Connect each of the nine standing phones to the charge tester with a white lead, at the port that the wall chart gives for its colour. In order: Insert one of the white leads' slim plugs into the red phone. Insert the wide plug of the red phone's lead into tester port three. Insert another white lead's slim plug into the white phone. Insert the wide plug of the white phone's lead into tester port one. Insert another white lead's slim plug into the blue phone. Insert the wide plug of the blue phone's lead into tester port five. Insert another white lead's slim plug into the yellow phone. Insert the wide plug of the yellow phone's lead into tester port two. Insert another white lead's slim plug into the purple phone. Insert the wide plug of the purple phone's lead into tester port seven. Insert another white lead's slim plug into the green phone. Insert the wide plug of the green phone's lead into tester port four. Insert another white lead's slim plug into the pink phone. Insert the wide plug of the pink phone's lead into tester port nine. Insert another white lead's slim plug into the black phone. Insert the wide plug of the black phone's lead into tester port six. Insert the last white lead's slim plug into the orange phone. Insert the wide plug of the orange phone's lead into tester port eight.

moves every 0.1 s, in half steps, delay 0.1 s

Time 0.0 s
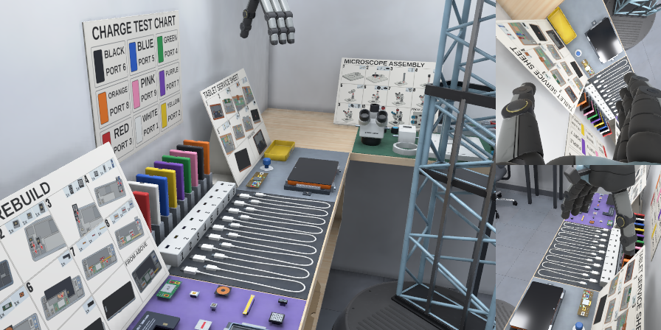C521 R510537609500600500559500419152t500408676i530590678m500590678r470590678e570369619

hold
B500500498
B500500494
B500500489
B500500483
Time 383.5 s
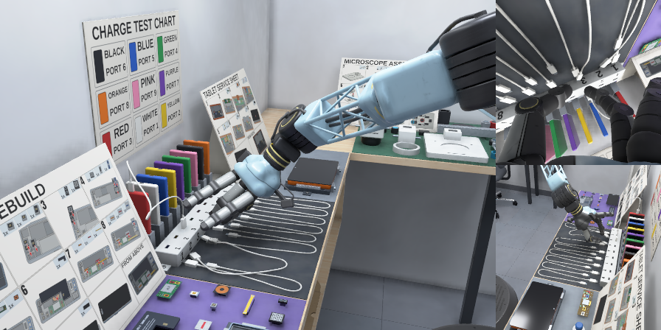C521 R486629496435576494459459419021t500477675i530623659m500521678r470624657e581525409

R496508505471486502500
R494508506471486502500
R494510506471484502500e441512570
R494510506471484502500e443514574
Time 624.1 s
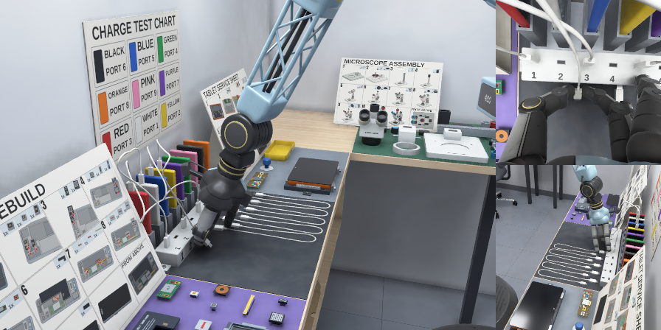C521 R476637488464593512528498596009t500482675i530606671m500515677r470597675e558474465

R501486497i500495503
R506476499
R506476499
R503486498
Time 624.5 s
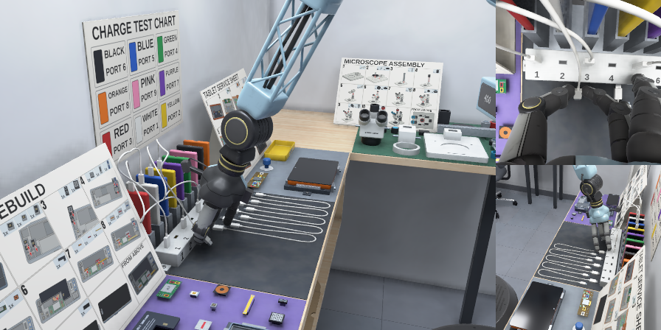C521 R477634488465593511527499596009t500482675i530601674m500515677r470594676e559471465

hold
R500500500
hold
hold
hold
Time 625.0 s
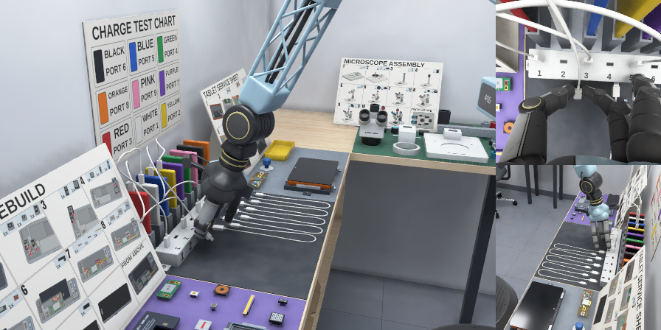C521 R477632488465593511527499596009t500482675i530601674m500515677r470594676e560470465

R507482496503500514500t500522490i500499500m500466482
R512464493510500529500t500523489m500464480
R513458490511502535500i500499500
R509466483511502535500i500497501
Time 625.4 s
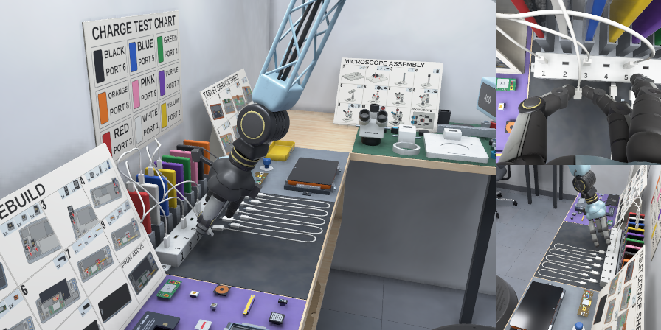C521 R478627487453587515528499596009t500482675i530600674m500515677r470594676e561465471

R504476482511502535500i500496501
R499480482511500535500i500496502
R495488482512500537500
R491494484512502537500e484542463
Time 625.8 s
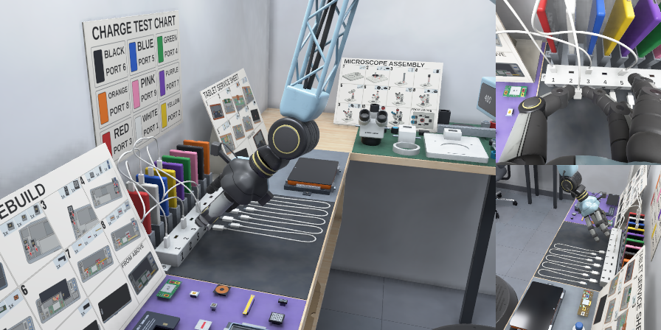C521 R478622484433571522529498596009t500482675i530596676m500515677r470594676e561463476

R487498485512502537500e482554455
R481500490512502537500e480562456
R477506497512502537500e478574457
R475508500511502535500
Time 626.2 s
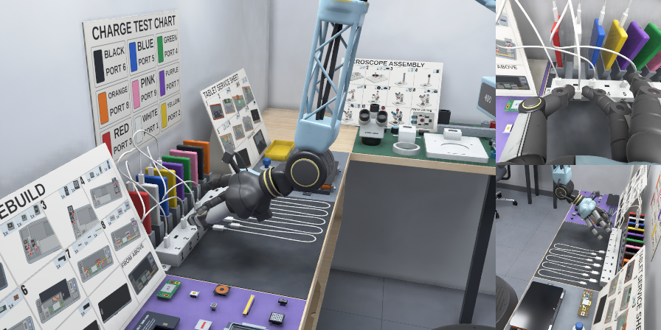C521 R475621481417549528531498595009t500482675i530595676m500515677r470594676e558472468

R485506502507500524500
hold
hold
hold
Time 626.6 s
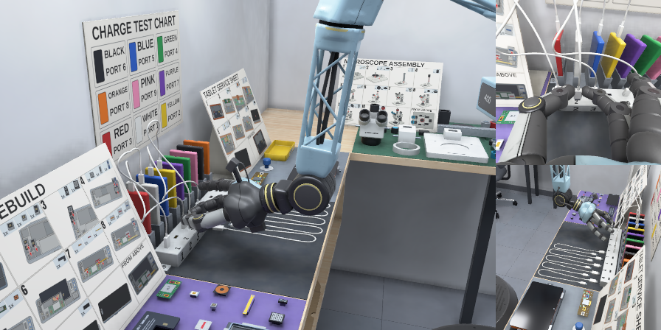C521 R472621482412536530531498595009t500482675i530595677m500515677r470594676e555482464

hold
hold
Ri500515492r500511495
Rr500515492
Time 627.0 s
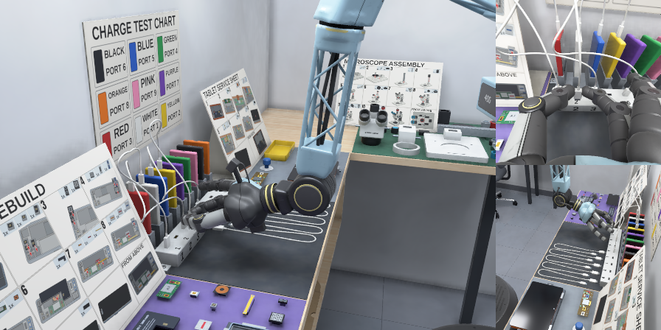C521 R472621482412536530531498595009t500482675i530595676m500515677r470594676e555483464

Ri500515491r500515492
Ri500514490r500514491
Ri500514490r500514490
Ri500513489r500512491
